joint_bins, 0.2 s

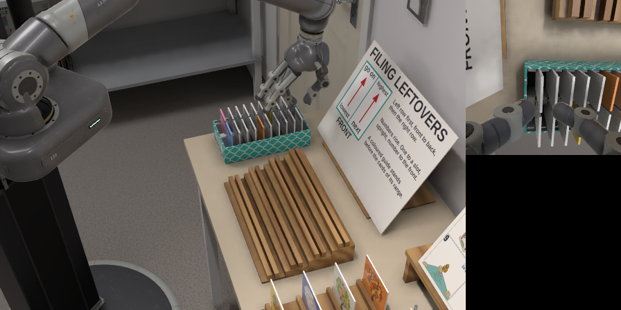R joints -81 72 -48 59 23 88 143, 407 589 930, -8 -9 -99, -66 -74 12, 18, tips 0 -21 175, 30 103 172, 0 20 177, -30 105 172. Torso joints 856. Base. Camera 1039 -619 1946, -43 61 -67, 84 54 -5

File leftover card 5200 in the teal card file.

121 112 125 142 120 134 123 79 128 124 128 128 136 122 128 132 128 128 134 123 128 128 128 128
